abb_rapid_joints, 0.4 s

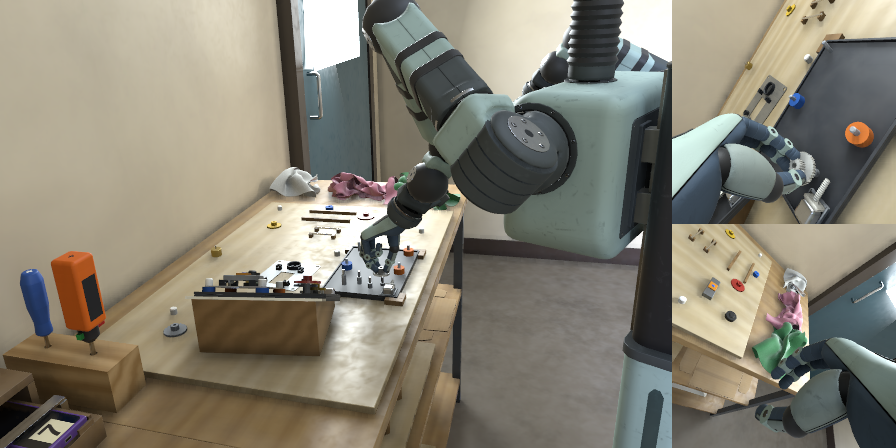R joints 116 99 96 129 84 2 -60, 374 -408 202, 1 0 -100, 100 1 1, 27, tips 12 19 104, 20 60 106, 5 59 106, -8 34 55. L joints 129 -14 45 133 58 20 59, 383 70 60, -1 2 -100, -97 -24 1, 7, tips 12 -31 104, 20 -51 106, 6 -50 105, -9 -35 49. Torso joints 684. Base. Camera -259 858 527, 65 -68 -35, -74 -68 -6
T_ROB_R: MoveAbsJ [115.6,98.7,95.5,129.0,84.0,2.2,-60.4], vmax, fine, tool0;
T_ROB_R: g_MoveTo 27.4;
T_ROB_R: Set_thumb [12.2,19.2,104.4];
T_ROB_R: Set_index [19.7,59.6,105.5];
T_ROB_R: Set_middle [5.5,58.9,105.6];
T_ROB_R: Set_ring [-8.2,33.6,55.1];
T_ROB_L: MoveAbsJ [129.0,-13.5,44.9,132.7,57.6,19.6,58.5], vmax, fine, tool0;
T_ROB_L: g_MoveTo 7.2;
T_ROB_L: Set_thumb [12.3,-30.7,104.2];
T_ROB_L: Set_index [19.8,-51.5,105.5];
T_ROB_L: Set_middle [5.9,-49.6,104.7];
T_ROB_L: Set_ring [-8.9,-34.9,49.2];
Set_torso [684.0];
Set_base [0.0,0.0,0.0];

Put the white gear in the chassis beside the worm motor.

T_ROB_R: g_MoveTo 27.1;
T_ROB_R: Set_thumb [12.2,19.3,104.4];
T_ROB_R: Set_middle [5.4,58.6,105.5];
T_ROB_R: Set_ring [-8.2,33.6,55.2];
T_ROB_L: MoveAbsJ [128.9,-13.3,44.6,132.7,57.5,19.8,58.3], vmax, fine, tool0;
T_ROB_L: g_MoveTo 0.0;
T_ROB_L: Set_thumb [13.3,-35.1,103.0];
T_ROB_L: Set_index [19.1,-46.7,104.1];
T_ROB_L: Set_middle [5.9,-48.9,104.5];
T_ROB_L: Set_ring [-8.9,-35.2,48.9];
Set_base [0.1,0.1,0.0];
